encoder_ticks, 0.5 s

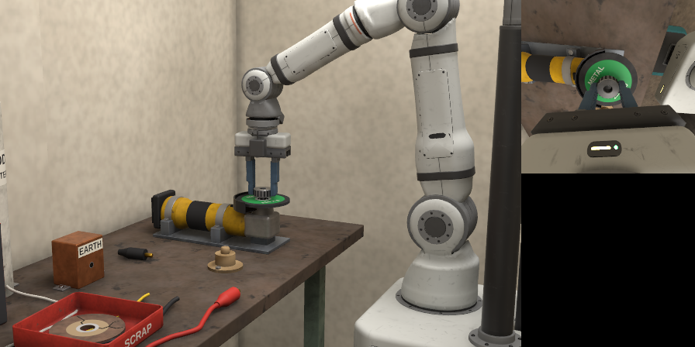R joints -1 1 119 0 60 80, 442 9 965, 0 0 -100, -98 -19 0, 38. Torso joints 374. Camera -270 1374 1313, 46 -87 -20, -89 -47 0
2034,2060,3406,2049,2727,2964,38,374

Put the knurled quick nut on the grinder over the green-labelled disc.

2037,2061,3411,2050,2720,3716,0,374
